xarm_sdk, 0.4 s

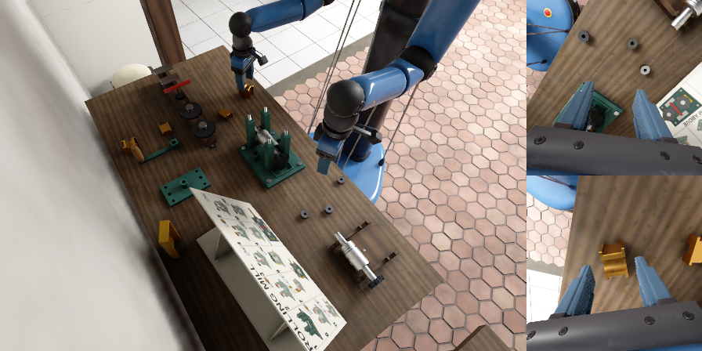R 389 -276 68, 0 0 -100, 94 34 0, 55. L 512 215 191, 0 0 -100, 94 33 0, 53. Base. Camera 948 460 880, -35 -40 -85, -74 67 -1
right.set_servo_cartesian([388.6, -275.6, 67.8, 179.9, -0.2, 110.0])
right.set_gripper_position(495)
left.set_servo_cartesian([512.3, 215.2, 190.7, 179.9, 0.2, 109.5])
left.set_gripper_position(476)
base.move(0.0, 0.0, 0.0)

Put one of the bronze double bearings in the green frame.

right.set_servo_cartesian([388.0, -276.1, 40.2, 180.0, -0.3, 110.5])
right.set_gripper_position(133)
left.set_servo_cartesian([512.5, 215.0, 190.7, 179.9, 0.2, 109.5])
base.move(0.0, 0.1, 0.0)
